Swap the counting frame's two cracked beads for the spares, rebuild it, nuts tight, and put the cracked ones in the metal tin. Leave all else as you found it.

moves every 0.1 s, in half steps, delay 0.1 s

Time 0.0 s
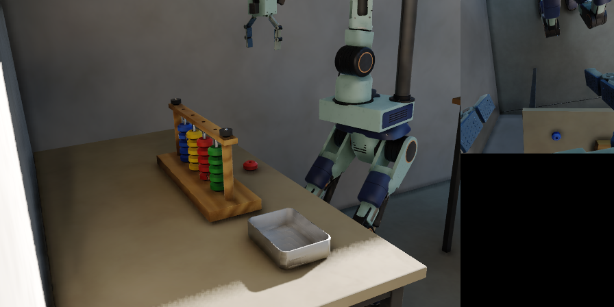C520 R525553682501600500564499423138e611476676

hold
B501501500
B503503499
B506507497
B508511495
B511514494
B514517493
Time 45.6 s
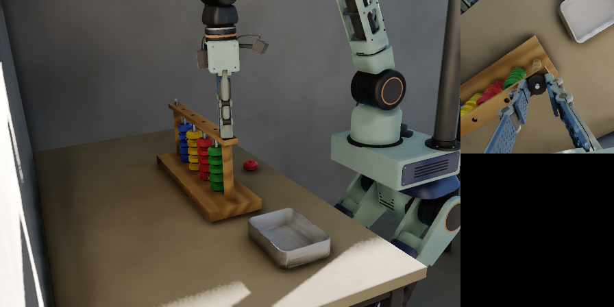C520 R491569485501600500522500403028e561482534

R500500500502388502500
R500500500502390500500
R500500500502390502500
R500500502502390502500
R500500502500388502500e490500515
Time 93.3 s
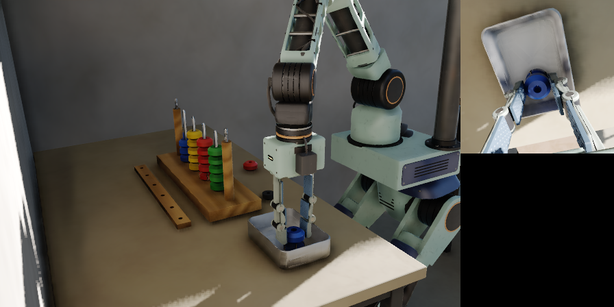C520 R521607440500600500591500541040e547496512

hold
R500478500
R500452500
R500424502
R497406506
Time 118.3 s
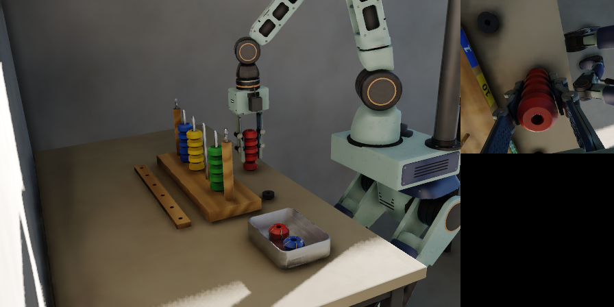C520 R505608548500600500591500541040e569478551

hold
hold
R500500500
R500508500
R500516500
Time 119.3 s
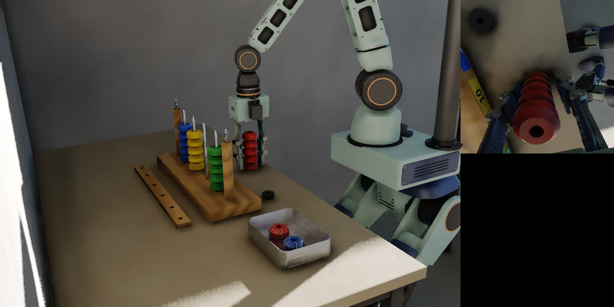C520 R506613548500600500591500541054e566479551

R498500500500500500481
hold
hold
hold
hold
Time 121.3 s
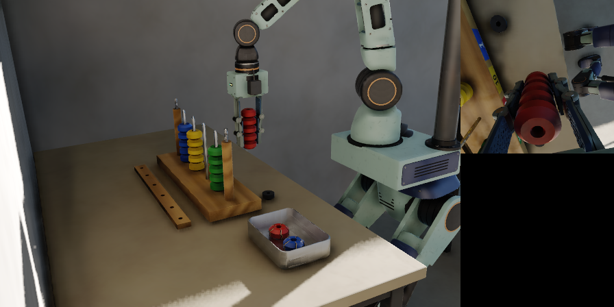C520 R505593547500600500591500541039e579476550

R468406464
R454420451
R445434442
R438450433
R433464427
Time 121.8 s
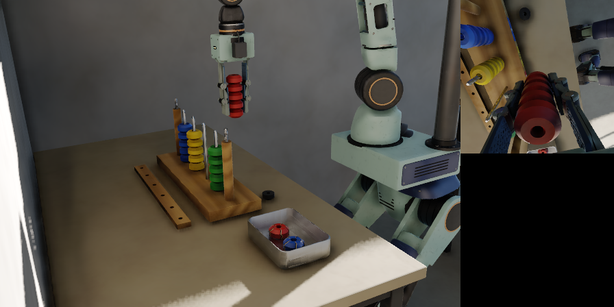C520 R493568534501600500591499541039e574477548

R433474427
R438480433
R454492449
R470502467
R486504486
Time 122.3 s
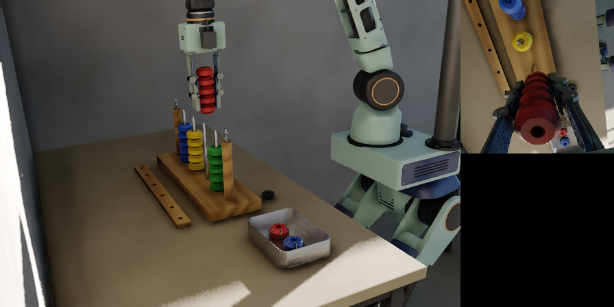C520 R478563517501600501591499541039e558482545

hold
hold
hold
hold
R500514500
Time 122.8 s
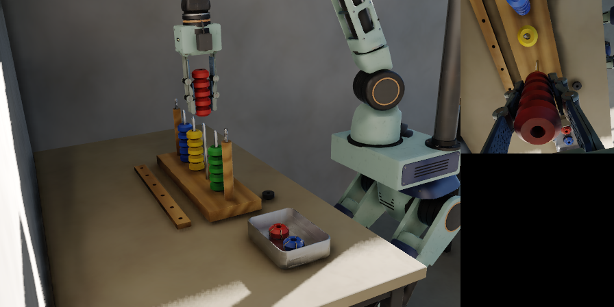C520 R476563516500600500591500541039e558482545

R500528500
R500530500
R500528500
R500532500
R500540500
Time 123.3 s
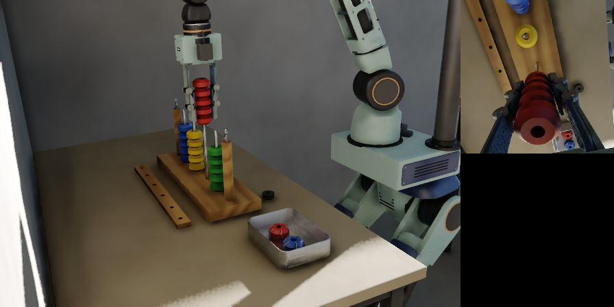C520 R476570516501600500591500541039e557482544

R500552500e487504508
R500564500
R500572500
R500574500
R500572500
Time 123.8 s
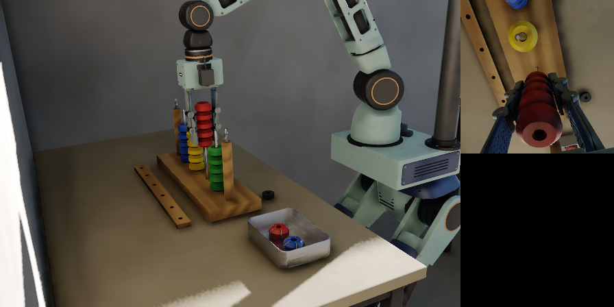C520 R476587516501600500591499541039e551485545

R500570500
R500558500
R500548500
R500534500
R500520500
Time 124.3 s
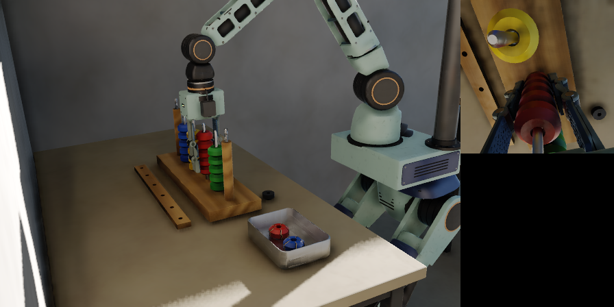C520 R476603516501600500591499541039e545488544

R500508502
hold
hold
R500500500498500500514
hold
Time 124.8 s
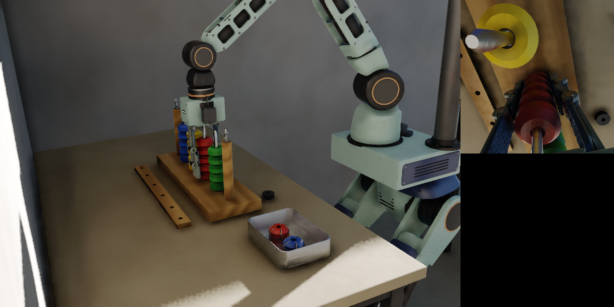C520 R476605516500600500591500541040e545488544

R500502500500500500500
hold
hold
R502488500
R502466500
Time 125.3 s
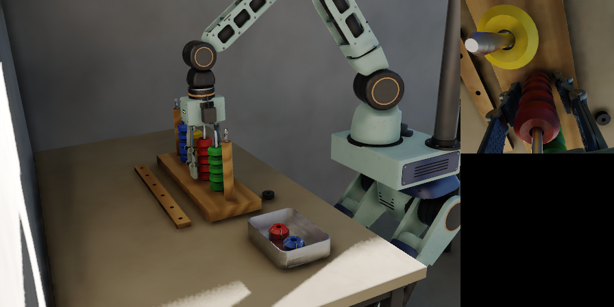C520 R476605516500600500591500541054e546488544

R500442500
R500424500
R500414500
R500414500
R500414500
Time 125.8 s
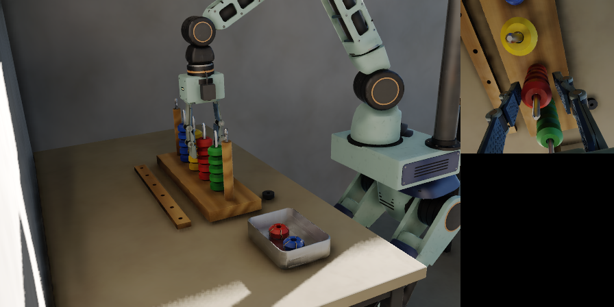C520 R477586516500600500591500541054e554484545

R500414500
R498418500
R496422498
R475446497
R445476492500500500492
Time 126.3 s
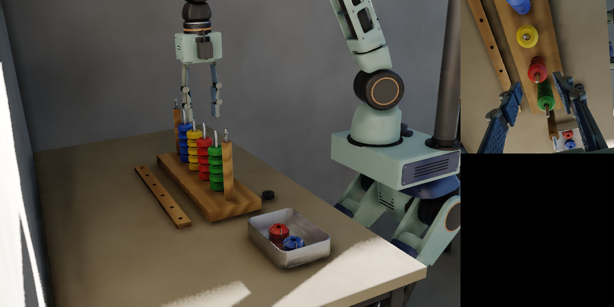C520 R476564516500600500591500541054e556482545

R418510491
R408532489
R412554490
R424572491
R441588493
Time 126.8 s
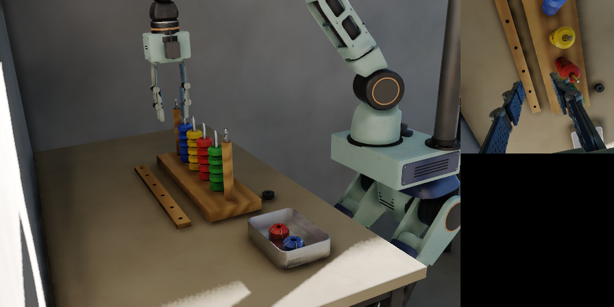C520 R454570514501600500591499541046e535496542

R457598495
R471602497
R484604498
R492586499
R496566500
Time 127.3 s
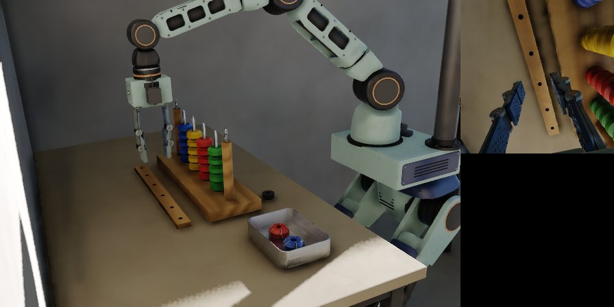C520 R446594512501600500591500541046e526504541

R498536502
R500514502
R502502500500500500500
hold
hold
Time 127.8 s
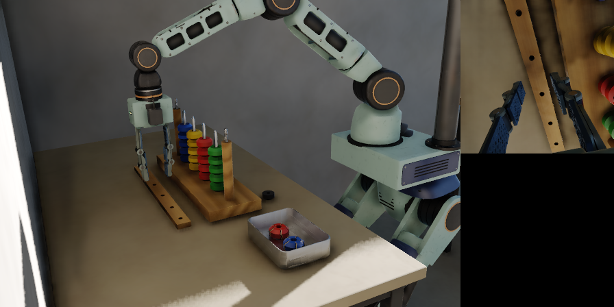C520 R445603512500600500591500541046e524506540

R500508500
R500522500
R500534500
R500540500
R500538500
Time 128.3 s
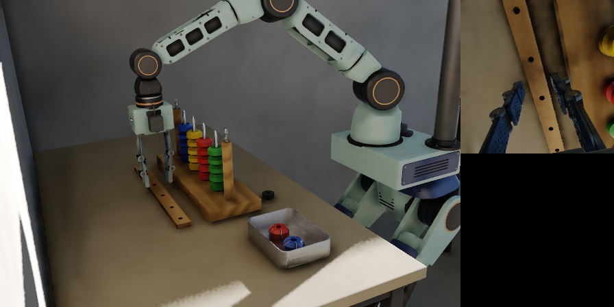C520 R445609512500600500591500541046e522508540

R500534500
R500522500
hold
hold
R500498500500500500469
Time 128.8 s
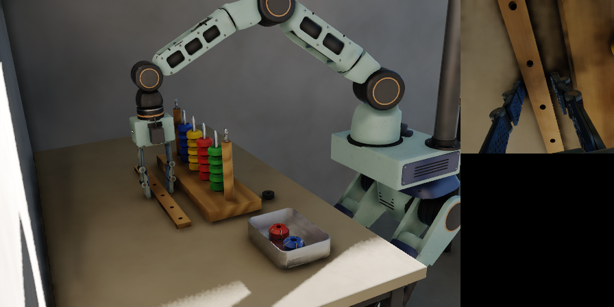C520 R445614512500600500591500541046e521510540

R500500500
hold
hold
hold
hold
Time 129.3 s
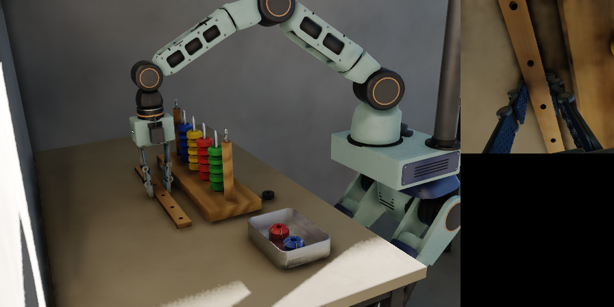C520 R445614512500600500591500541031e521510540

hold
hold
R500482500
R500460500
R500434500
R504418502
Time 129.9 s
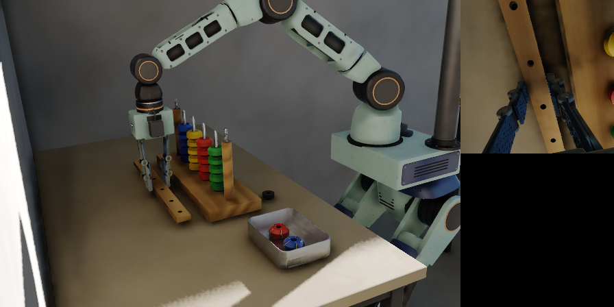C520 R445606512500600500591500541031e523507540

R511408505
R517406506
R523410509
R530412513
R538414518
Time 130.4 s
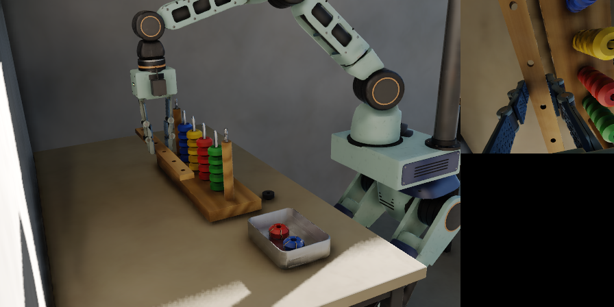C520 R449584514500600500591500541031e530500542

R545418519
R549424522
R549432522
R541448519
R528466513
